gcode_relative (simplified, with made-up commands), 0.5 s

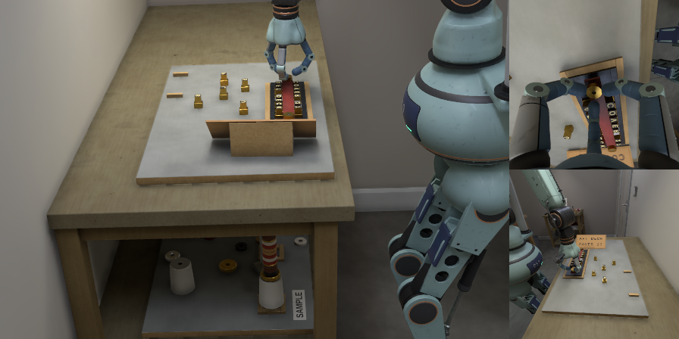R 373 -112 55, 0 0 -100, -72 70 -1, 25, tips 0 -21 132, 18 10 133, -18 10 133. Base. Camera 390 1538 722, 4 -87 -49, -100 -2 -4

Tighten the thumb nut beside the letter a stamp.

G91 G1 X0.1 Y0.0 Z-2.9 A-0.3 B-0.3 C8.4 S3.4
M100 (thumb) 0.0 6.3 -0.1
M100 (index) -5.9 -2.8 0.1
M100 (middle) 4.9 -3.5 0.1
